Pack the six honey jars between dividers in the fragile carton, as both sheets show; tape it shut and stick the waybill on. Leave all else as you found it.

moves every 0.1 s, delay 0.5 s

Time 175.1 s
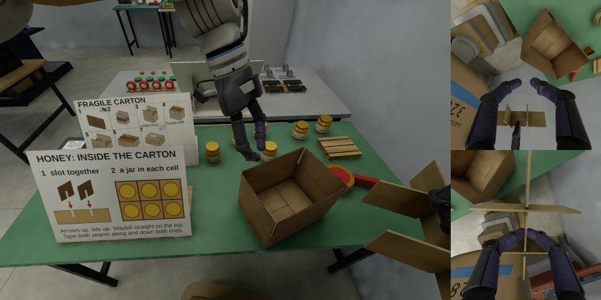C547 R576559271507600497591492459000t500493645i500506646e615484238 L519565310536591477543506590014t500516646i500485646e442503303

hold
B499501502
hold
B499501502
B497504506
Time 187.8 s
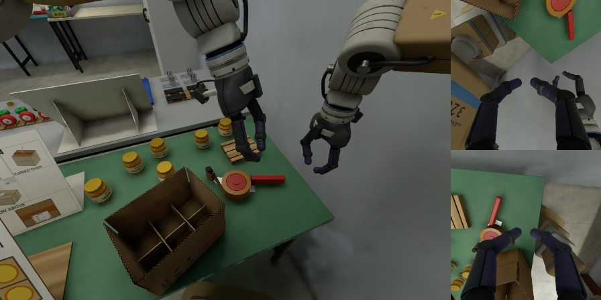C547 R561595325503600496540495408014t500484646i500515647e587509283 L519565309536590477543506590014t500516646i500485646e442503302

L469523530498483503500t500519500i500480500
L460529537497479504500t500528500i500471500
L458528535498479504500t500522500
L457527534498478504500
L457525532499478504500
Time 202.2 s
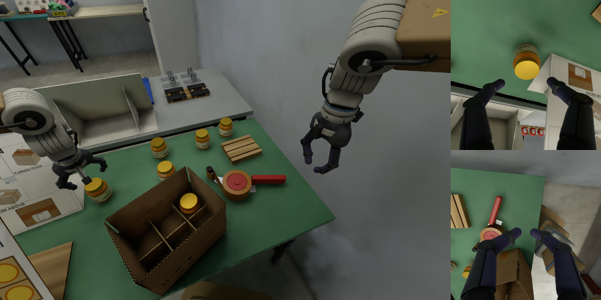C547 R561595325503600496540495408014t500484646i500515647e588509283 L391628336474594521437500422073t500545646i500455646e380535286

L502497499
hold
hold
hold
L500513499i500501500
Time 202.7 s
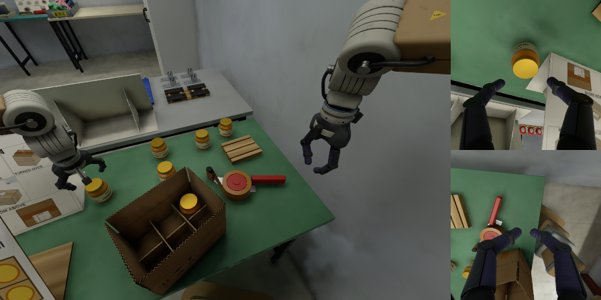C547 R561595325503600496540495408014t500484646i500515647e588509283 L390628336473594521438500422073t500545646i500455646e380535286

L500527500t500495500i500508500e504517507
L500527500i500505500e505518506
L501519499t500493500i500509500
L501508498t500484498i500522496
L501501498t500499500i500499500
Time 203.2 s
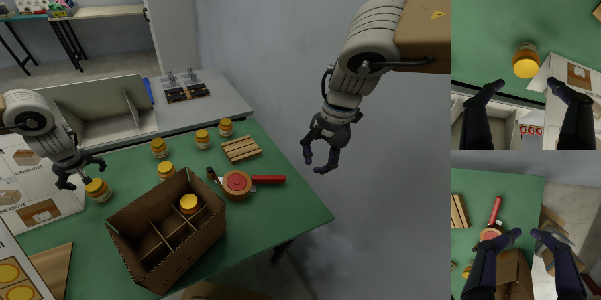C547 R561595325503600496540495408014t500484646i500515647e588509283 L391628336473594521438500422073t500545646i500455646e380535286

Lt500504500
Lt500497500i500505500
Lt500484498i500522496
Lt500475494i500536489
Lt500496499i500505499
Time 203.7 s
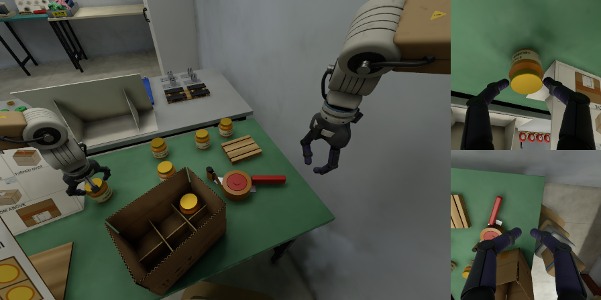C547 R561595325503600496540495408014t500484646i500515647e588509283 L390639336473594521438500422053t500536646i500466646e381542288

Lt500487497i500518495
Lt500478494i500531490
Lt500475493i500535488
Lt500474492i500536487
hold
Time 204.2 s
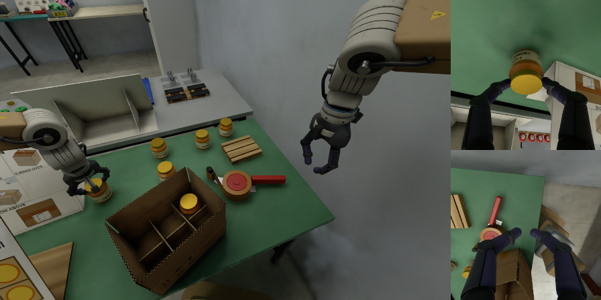C547 R561595325503600496540495408014t500484646i500515647e588509283 L390639336473594521438500422049t500534646i500468646e381542288

L501497499
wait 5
L501496498
hold
hold
L501497499
L501495499
L501485499
L504474500500501500500
L523468507500511500500
L543466515500521501500
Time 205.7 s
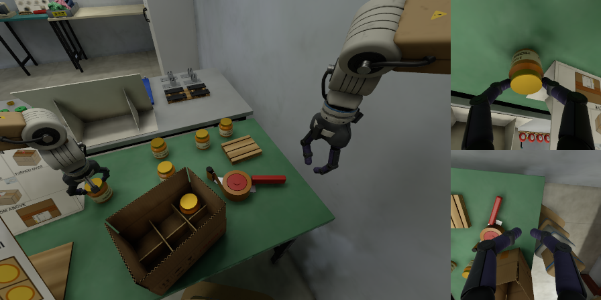C547 R561595325503600496540495408014t500484646i500515647e588509283 L390639336473594521438500422048t500534646i500469646e381541288

L553464518500527501500
L554462516500529500500
L552459512500529500500e517478512
L549457508500529500500e516475509
L548454504500529500500e516475507
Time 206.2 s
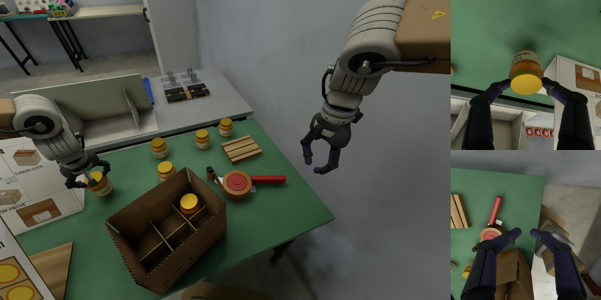C547 R561595325503600496540495408014t500484646i500515647e589509283 L396630339476594524430501428048t500534646i500469646e381538287

L547453501500528500500e516471504
L548451498500529499500e517469502
L547450494500529499500e516469499
L547451489500530500500e516467496
L546455485500531500500e517469495
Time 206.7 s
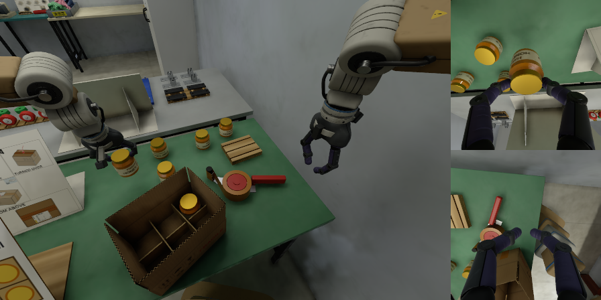C547 R561595325503600496540495408014t500484646i500515647e588509283 L420612346489594533406500467048t500534646i500469646e389528294

L546461480499532500500
L545469476499533500500
L545478473500535499500
L541488471500534499500
L539498467499534499500
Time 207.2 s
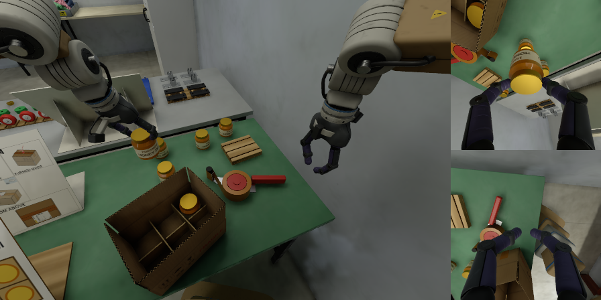C547 R561595325503600496540495408014t500484646i500515647e588509283 L447586344508594534403500524048t500534646i500469646e396512293

L536505465499534499500
L532510462500534499500
L529514459500534500500
L526517456499534500500
L523518456499532499500
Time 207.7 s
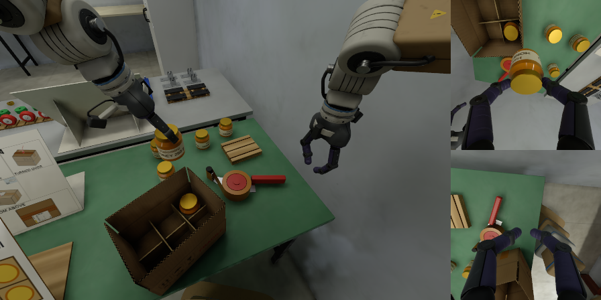C547 R561595325503600496540495408014t500484646i500515647e588509283 L470575331526594523434499575048t500534646i500469646e402504293

L514512470499520499500
hold
L500498498500501500500
hold
L500501499
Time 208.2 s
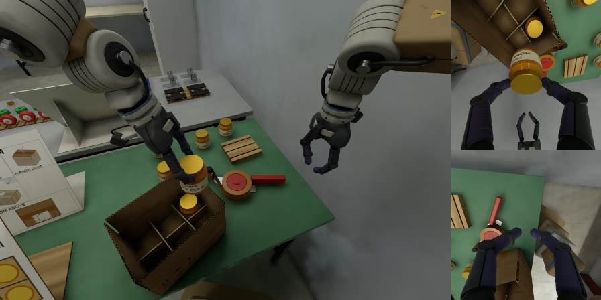C547 R561595325503600496540495408014t500484646i500515647e587509283 L485583311534594504489500599048t500534646i500469646e408506298

L500520499
L499541499e505524514
L499553499e506533517
L499554499e508534515
L501550499e509534513
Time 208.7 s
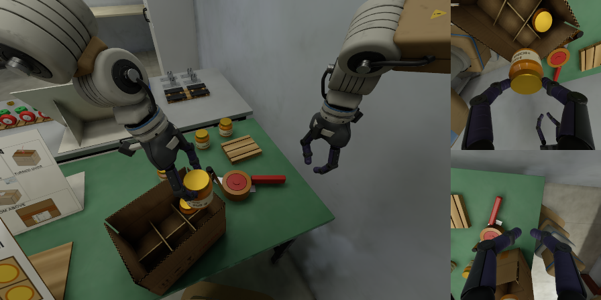C547 R561595325503600496540495408014t500484646i500515647e588509283 L488585306534594499501500600048t500533646i500469646e410508300

L502547499e509534511
L502538499e508529508
L501531499
L500532499
L500536498
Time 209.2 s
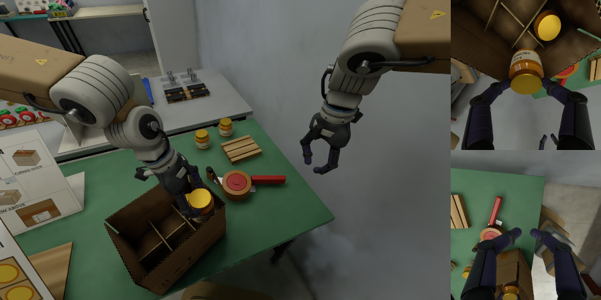C547 R561595325503600496540495408014t500484646i500515647e587509283 L487609306534594499501501600048t500533646i500469646e413520306

L500530498
L500520499t500481495i500528492
L500509499t500493499i500510498
Lt500501500i500499500
L500498499t500503500i500497500
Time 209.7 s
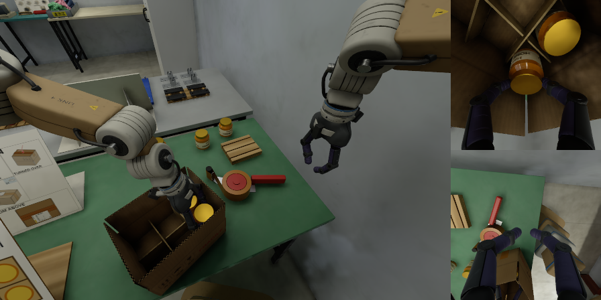C547 R561595325503600496540495408014t500484646i500515647e587509283 L488629306534594499501501600048t500533646i500469646e416534310

Lt500504500i500496500
hold
Li500497500
hold
hold
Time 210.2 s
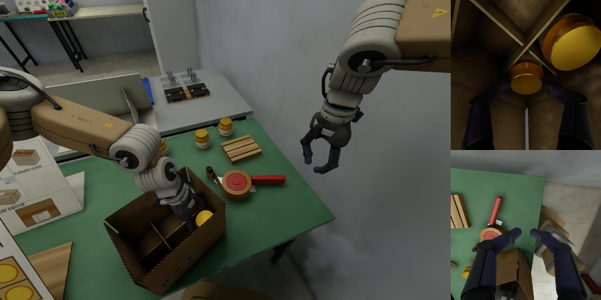C547 R561595325503600496540495408014t500484646i500515647e588509283 L488637306534594499501500600052t500535646i500467646e417542311

hold
hold
hold
L500500499
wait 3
L499484498
Re498502502 L499468498e495475498
L497450499e492463495
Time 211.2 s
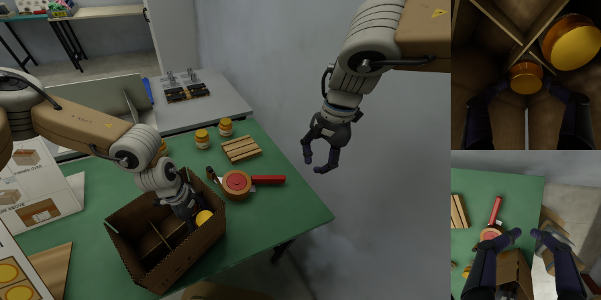C547 R561595325503600496540495408014t500484646i500515647e587509283 L488637306534594499501500600059t500538646i500463646e417542311

L496440498e487456492
L494433497e485453487
L493435501500500500500t500506500i500494500e485457484
L490451520503501500500t500507500i500492500e484470484
L488465542507503499500
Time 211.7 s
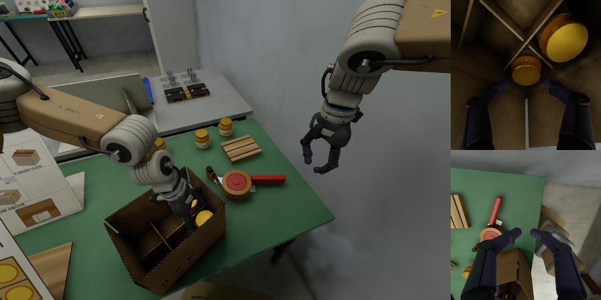C547 R561595325503600496540495408014t500484646i500515647e588509283 L488629306535594500501500600059t500538646i500463646e416538310

L482475555509506500500
L478480555510509502500i500499500
L475486551510512504500
L474492545510514506500
L475498539509516507500
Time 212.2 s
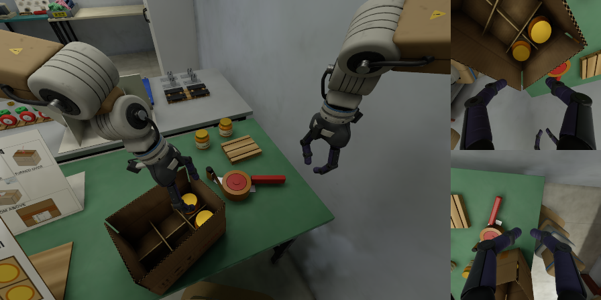C547 R561595326503600496540495408014t500484646i500515647e588509284 L483600312535594503502496600070t500544646i500457646e408517304

L476502536509519508500
L477506533509520509500e515495505
L477509532509522510500
L479511530509523510500
L480514529509524510500e516511511
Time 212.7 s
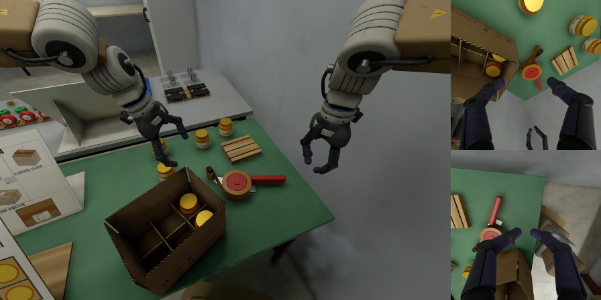C547 R561595325503600496540495408014t500484646i500515647e588509283 L471593338532594511522481596073t500545646i500455646e404514300

L480515528509525511500e515516512
L481517528509525511500e515518512
L481519528510526511500e515520512
L482521529510527511500e513524511
L482523528511527511500e511526510
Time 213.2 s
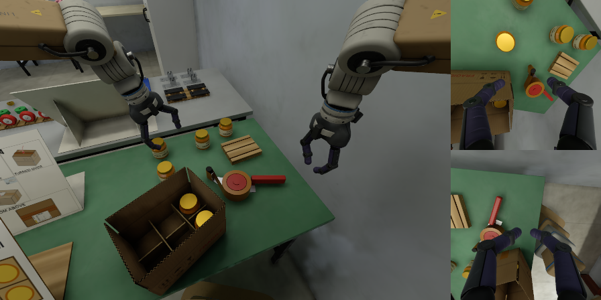C547 R561595325503600496540495408014t500484646i500515647e588509283 L458598356522597514560475576073t500545646i500455646e410513302

L482525529511527511500e511528509
L480529529512527511500e506529507
L477531528513525510500e502530505
L470535527514522510500e496534504
L466535524513518509500
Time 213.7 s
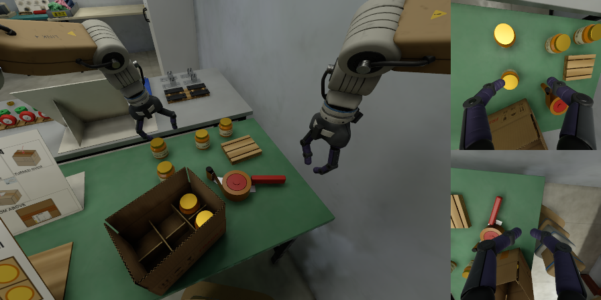C547 R561595325503600496540495408014t500484646i500515647e588509283 L448608371512597521591481537073t500545646i500455646e416522307

L476524514509511506500
L490508504
L500499499
hold
hold
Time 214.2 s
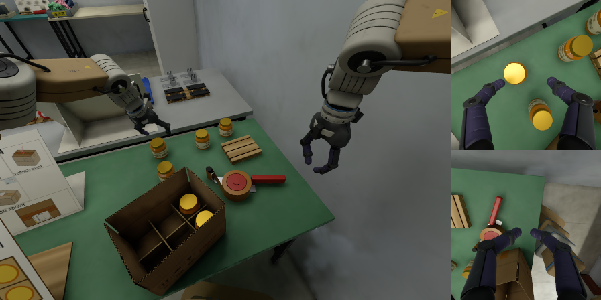C547 R561595325503600496540495408014t500484646i500515647e588509283 L435624387507593537600496492073t500545646i500455646e417536310

hold
hold
L501498497
hold
hold
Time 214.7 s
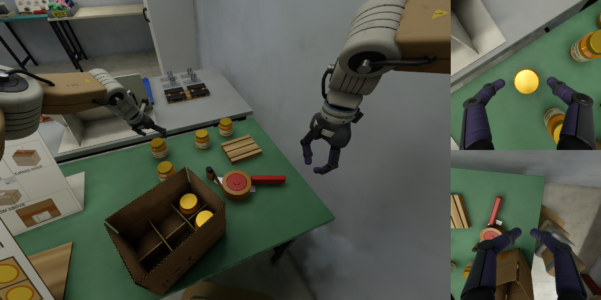C547 R561595325503600496540495408014t500484646i500515647e588509283 L430629390506591541599500486073t500545646i500455646e416541310

hold
L503512497501500500500t500497500i500504500
L504524496t500489500i500516499
L503525496t500497500i500504500
L501517497t500487499i500518498
L501508497t500502500i500496500
Lt500502500
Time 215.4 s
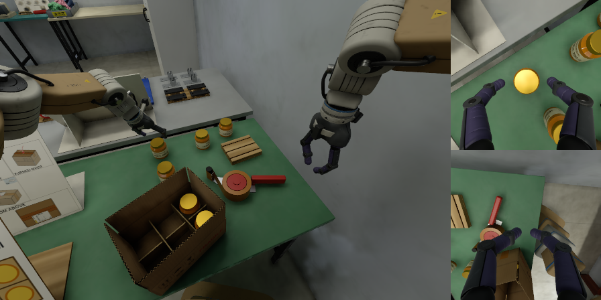C547 R561595325503600496540495408014t500484646i500515647e588509283 L430629390506591542599500486073t500545646i500455646e416541310

L501499498t500505500i500493501
Lt500495500i500503501
Lt500495500
Lt500495500i500505500
Lt500495500i500505500
